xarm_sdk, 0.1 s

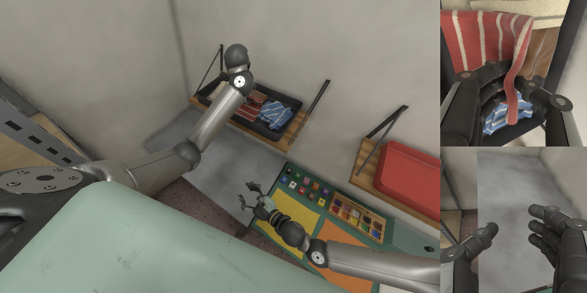R 388 15 226, 48 77 -43, 88 -40 25, 40, tips 0 -30 145, 23 28 147, 0 28 147, -23 28 147. L 706 149 472, 48 -10 -87, 85 -21 49, 2, tips 0 8 143, 23 -8 145, 0 -11 146, -23 -8 145. Base. Head 23 54. Camera 122 27 913, 53 23 -81, 39 -92 0
right.set_servo_cartesian([388.0, 15.3, 225.8, 149.6, -60.2, 92.3])
right.set_gripper_position(270)
right.move_thumb(0.0, -30.0, 145.0)
right.move_index(23.0, 27.9, 146.6)
right.move_middle(0.0, 27.8, 146.9)
right.move_ring(-23.0, 27.7, 146.7)
left.set_servo_cartesian([705.8, 149.4, 472.4, 150.8, -1.0, 76.4])
left.set_gripper_position(11)
left.move_thumb(0.0, 8.4, 142.8)
left.move_index(23.0, -7.8, 145.3)
left.move_middle(0.0, -11.0, 146.5)
left.move_ring(-23.0, -8.0, 145.2)
base.move(0.0, 0.0, 0.0)
head.move(22.8, 54.4)

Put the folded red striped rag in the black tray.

right.set_gripper_position(273)
right.move_thumb(0.0, -30.1, 144.5)
right.move_index(23.0, 28.0, 146.0)
right.move_middle(0.0, 27.7, 147.0)
right.move_ring(-23.0, 28.5, 146.4)
left.set_servo_cartesian([715.4, 146.9, 466.1, 154.1, -1.2, 76.4])
left.set_gripper_position(1)
left.move_thumb(0.0, 3.7, 140.8)
left.move_index(23.0, -6.0, 144.5)
left.move_middle(0.0, -6.0, 144.8)
left.move_ring(-23.0, -6.3, 144.6)
base.move(-0.1, 0.1, 0.0)
head.move(22.6, 54.3)
